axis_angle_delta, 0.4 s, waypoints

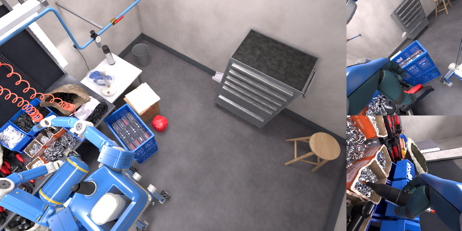R 850 -14 161, 65 0 -76, 26 94 22, 36, tips 14 20 124, 21 71 125, 5 71 125. L 418 12 101, 0 0 -100, 3 100 0, 54, tips 15 -12 124, 21 -81 126, 4 -82 125. Base. Camera -360 -236 1559, 25 -33 -91, -81 -59 -1

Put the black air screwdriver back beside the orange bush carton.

right position: 0.1 -0.1 -1.9; rotation: 0.55 0.82 -0.15 2.0; gripper: 2.2; thumb: 0.1 2.3 -0.5; index: 0.0 -1.3 -0.3; middle: -0.1 -0.6 -0.2
left position: -0.1 0.0 0.1; rotation: -0.50 -0.72 -0.48 0.4; gripper: 5.4; thumb: 0.0 0.0 0.0; index: 0.0 0.1 0.0; middle: 0.0 0.0 0.0
base: 0.0 0.0 0.0
